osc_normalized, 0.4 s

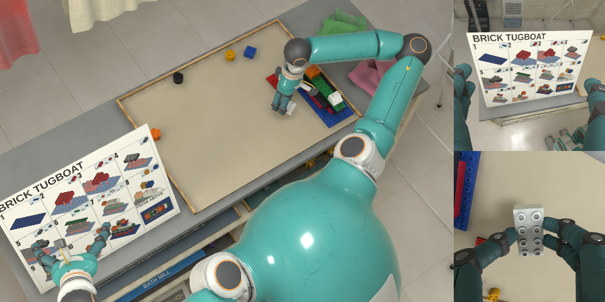R 379 -306 106, 1 1 -100, -28 96 1, 25, tips 0 -21 145, 12 21 146, -12 21 146. L 328 426 380, 73 -37 -58, -38 -92 11, 126, tips 0 75 145, 12 -74 147, -12 -74 147. Base. Camera -225 591 1720, 32 -36 -87, -68 -73 5

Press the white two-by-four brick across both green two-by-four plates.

[-0.101, -0.531, 0.057, 0.005, 0.000, -0.410, 0.83, 0.000, 0.000, 0.000, 0.000, 0.000, 0.000, 0.000, 0.000, 0.000, 0.000, 0.000, 0.000, 0.000, 0.000, 0.000, -1.00, 0.000, 0.000, 0.000, 0.000, 0.000, 0.000, 0.000, 0.000, 0.000, 0.000, 0.000, 0.000]
